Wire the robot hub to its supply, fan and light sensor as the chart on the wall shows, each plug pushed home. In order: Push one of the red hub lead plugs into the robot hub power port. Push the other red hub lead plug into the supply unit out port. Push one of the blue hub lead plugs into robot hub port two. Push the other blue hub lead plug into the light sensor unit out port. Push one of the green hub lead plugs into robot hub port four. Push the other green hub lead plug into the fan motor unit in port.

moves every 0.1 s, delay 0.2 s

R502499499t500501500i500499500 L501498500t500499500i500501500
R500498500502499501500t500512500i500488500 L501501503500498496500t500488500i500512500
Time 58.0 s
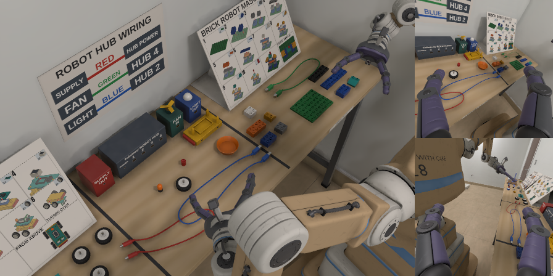C552 R604716471452509413412493548126t500426646i500574647e691709506 L506721386496529596592464515126t500575646i500426647e521648323

R498498501504497503500 L500504508501496489500e501505492
R496498502507495504500t500511499i500489499 L498508513502493481500t500489500i500511500e499509490
R494497502509494505500t500507499i500490499 L496511517502490474500t500493500i500511500
R493497503510493506500t500506500i500489500 L495514520502489470500t500494500i500511500
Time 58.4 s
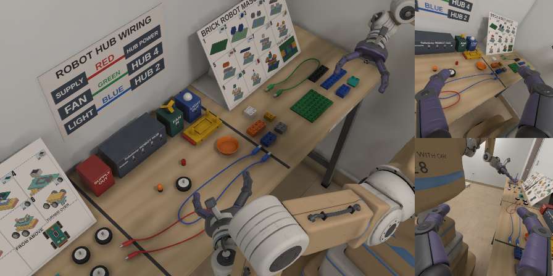C552 R603716472456513411411486542105t500439646i500561647e687705507 L505724391494528596581446521106t500562646i500439647e521651320

R493497503511492506500t500506500i500488500 L495514521503488469500t500495500i500511500
R493497503511491506500t500506500i500488500 L496514521503488468500t500494500i500511500
R493497503511491506500t500507500i500488500 L496514522503488468500t500493500i500511500
R493497503510491506500t500507500i500488500 L495514522503488469500t500493500i500511500
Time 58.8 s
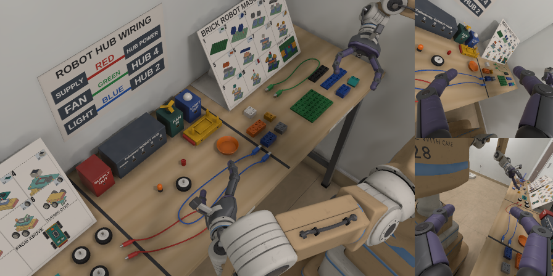C552 R600715473464522409408474530087t500445646i500549647e677692508 L503730399492528596550418528089t500556646i500450647e517658319

R493497503510491507500t500508500i500488500 L495514521503488469500t500492500i500511500
R493497503509491507500t500508500i500488500 L496513521504488469500t500492500i500512500
R494497503509490507500t500508500i500488500 L496513522504488468500t500492500i500512500
R494497503509490506500t500508500i500488500 L496514521504488469500t500492500i500512500
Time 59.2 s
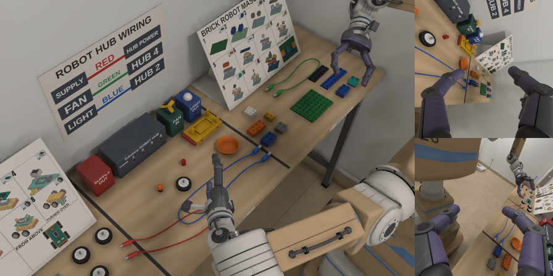C552 R596715475473531409409462514064t500455646i500535647e665679505 L500737409489527595503404528066t500546646i500463647e514668316

R493497503509490506500t500511500i500495500 L496514521504488469500t500491500i500507500
R493497503509490506500t500512500i500495500 L496513521505489469500t500489500i500506500
R494498502508490506500t500512500 L496513521505489470500t500488500i500504500
R495498502506490506500t500501500 L496512519505490473500i500501500
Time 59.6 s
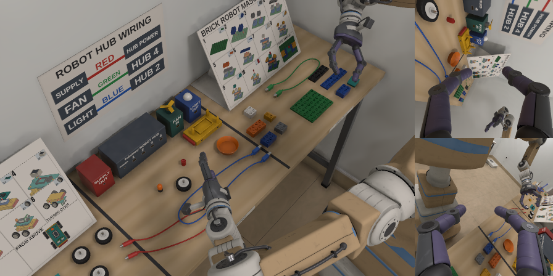C552 R593714477484541410412453495042t500467646i500525647e655670499 L498743418486527595456412518045t500535647i500474647e513683313

R496498502505492505500t500506498i500487496 L497509515504492478500t500493498i500513497
R498498501504495503500t500505500i500499500 L500504509502495486500t500495500i500501500
Rt500509498i500491497 L501501503t500492498i500510497
R502499499500500500500t500502501i500506502 L502499500t500499501i500495501
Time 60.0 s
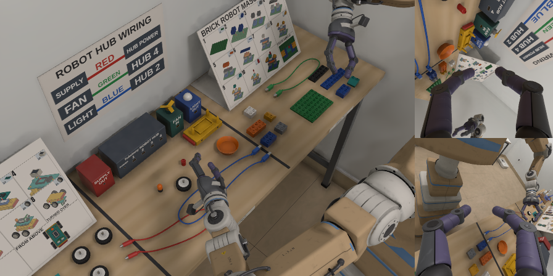C552 R591714478491547412416449480027t500474645i500517645e648668495 L496748425483527595428431507027t500525645i500482646e515698311

L502498499500500500500
hold
R502499499 Lt500501500
Ri500501500 Li500499500
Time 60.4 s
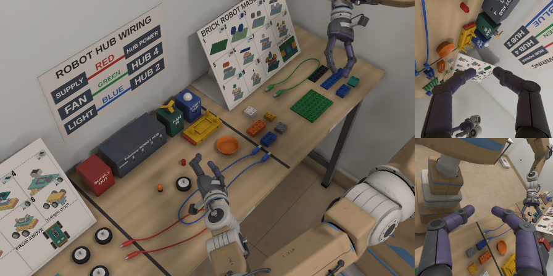C552 R591714478492548412416449480030t500476646i500523647e648668494 L496748425483527595427432507030t500524646i500477647e515698311

hold
R504498499 L502497499
R504498498
hold
L502498499
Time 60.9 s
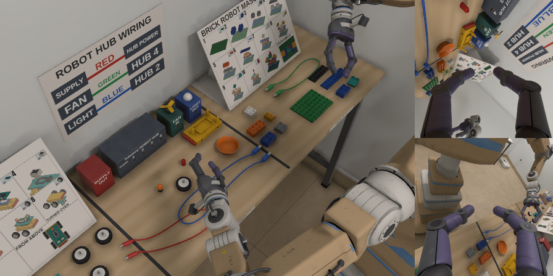C552 R591714477492547412416449480030t500476646i500523647e649667495 L496747425483527595427432507030t500524646i500477647e515697311

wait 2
B500504500
B500513500
B500524501
B500535501
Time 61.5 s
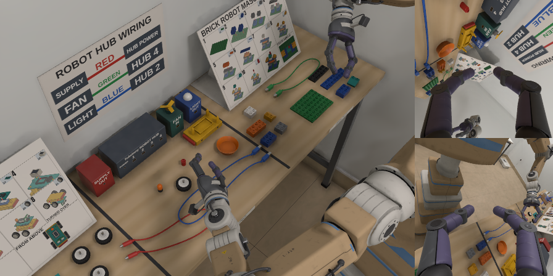C552 R590714477491547412416449481030t500476646i500523647e647667493 L495747424483527595428431507030t500524646i500477647e513697310

B500544501
B499552501
B499559501
B499563501
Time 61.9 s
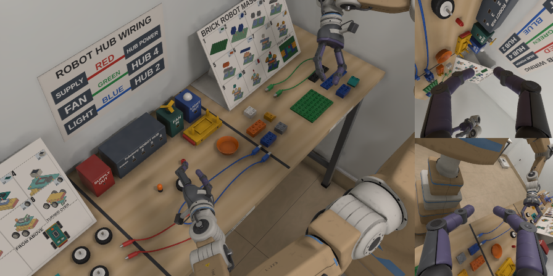C552 R578714467492547412416449480030t500476646i500523647e633667483 L483747414483527595427432507030t500524646i500477647e499697299

B500566502
B500565502
R503499501 B499564502
B499560501
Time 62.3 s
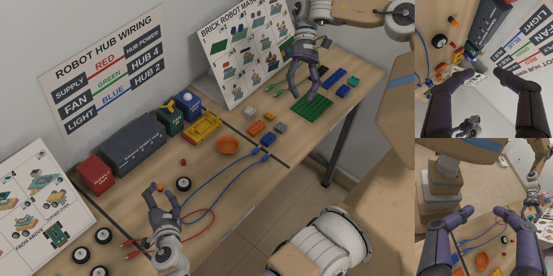C552 R553714448492548412416449480030t500476646i500523647e611667466 L459747395482527595427432506030t500524646i500477647e478697282

B500553501
B500546501
B499538501
B499527501
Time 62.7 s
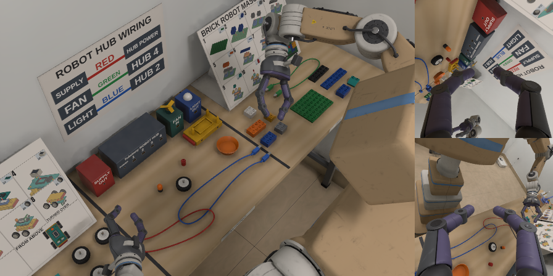C552 R537714436493548412417449479030t500476646i500523647e593667452 L443747382482527595427432506030t500524646i500477647e460697267

B500516501
hold
hold
hold
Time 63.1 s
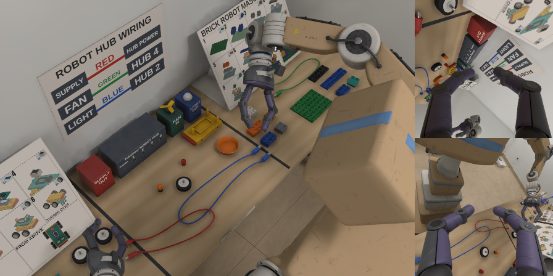C552 R529714429493548412417449479030t500476646i500523647e587667448 L435747375482527595427432506030t500524646i500477647e454697262

hold
hold
hold
hold
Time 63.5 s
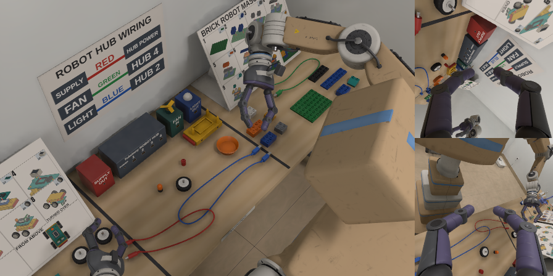C552 R529714429493547412417449479030t500476646i500523647e586667447 L435747375482527595427432506030t500524646i500477647e455697262

hold
R500499499501500503500 L503499499498498493500
R497499499502500507500 L503500499496496486500
R495499500503501510500 L504500500494493479500
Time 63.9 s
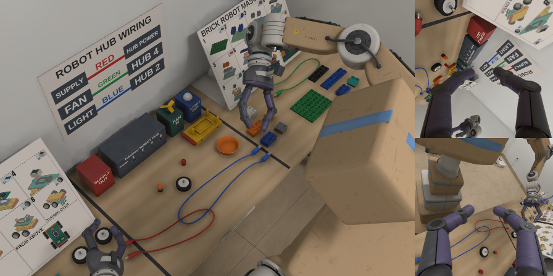C552 R529714430493548412417449479030t500476646i500523647e587667448 L435748375482528594426432506030t500524646i500477647e454696262

R494499501503501512500 L505501500493490474500
R493499501504501514500 L506502499492488472500
R492499500505501514500 L506502499491487472500
R492499500505501514500 L506502499490485472500
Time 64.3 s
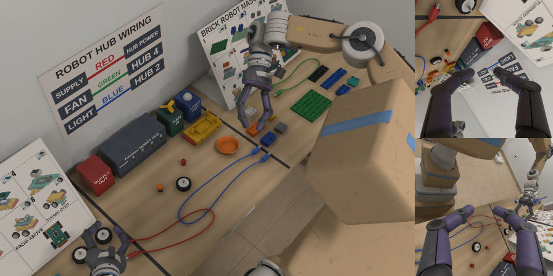C552 R525714430483550415427436477030t500476646i500523647e590668450 L437749375483544588407464500030t500524646i500477647e453692263

R492499501505501514500 L505502499490484473500
R493499501506501514500 L505502498490483474500
R493499501506501513500 L505503498490482474500
R492499501506501514500 L506503499490480475500
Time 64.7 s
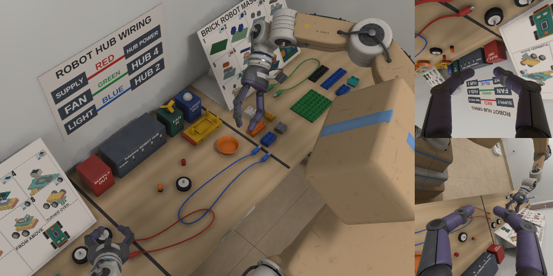C552 R521714430474552419438426473030t500476646i500523647e595668453 L438751375484560579402497483030t500524646i500477647e453700265

R492499500507501514500 L506503500489479476500
R493499500507501513500 L506503500489478478500e486512540
R493500501507501513500 L506503500489477479500e486502539
R492500501507501512500 L505503500489476480500e486492538
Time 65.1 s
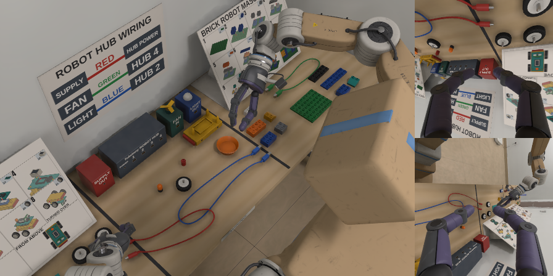C552 R517714431463554424453419465030t500476646i500523647e601670455 L440753375487575565415526454030t500524646i500477647e449708278

R492499500508501512500 L506503501488476481500e487488538
R492499500509501512500 L506504501488474482500e488481537
R493499500509500512500 L506503501488473483500e490474533
R493500500508500512500 L505502500488473485500e492470532
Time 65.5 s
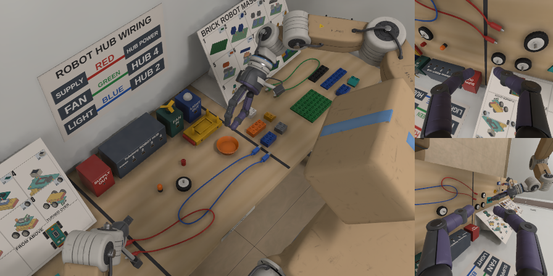C552 R512715432453555431468416456030t500476646i500523647e604671457 L442755375491587548446536424030t500524646i500477647e444703292

R492499500509501512500 L505502500488472487500e494468534
R492500500509501512500 L505503501487471489500e497470535
R492499500509501511500 L505502500487472490500e499474536
R492499501510501511500 L505502500487472492500e502477535
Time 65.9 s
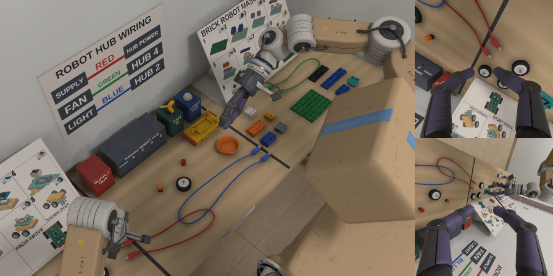C552 R508715432443555438482419445030t500476646i500523647e607672458 L444758374495596529488528405030t500524646i500477647e441690305

R492499500510500511500 L505504500487471493500e505480536
R493499500510500510500 L505508500487472495500e506485535
R493499500509501508500 L504512501489476496500e508490533
R494500500505501505500 L503519500493485498500e506496523
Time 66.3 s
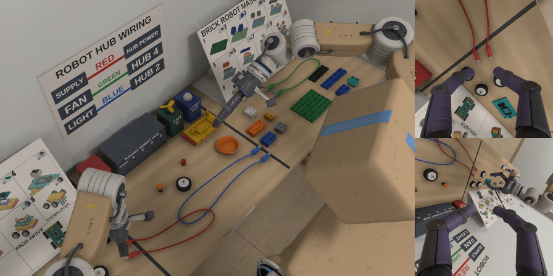C552 R504715433435553446494425434030t500476646i500523647e608673458 L445760374499600508531508405030t500524646i500477647e443682319

R494499500 L502524500e503501513
R495500500 L502525499e502504508
R497499499 L502520499e500506505
L502510499e500504503
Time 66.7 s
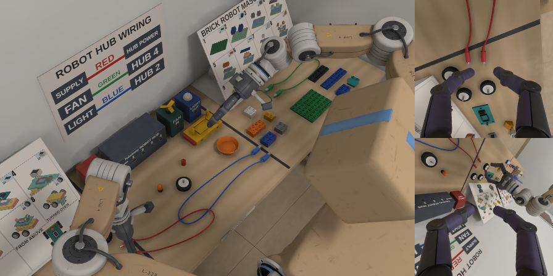C552 R500716433431553450498430429030t500476646i500523647e607673458 L446769374500600499548499412030t500524646i500477647e445681325

L501503499
hold
R501499500
hold
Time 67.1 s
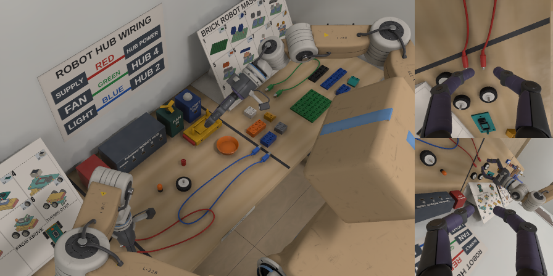C552 R500716433431553450497429429030t500476646i500523647e607673458 L446774374500600500548499412030t500524646i500477647e445682325

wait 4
R501498499
hold
hold
hold
L500503499t500498499i500504499
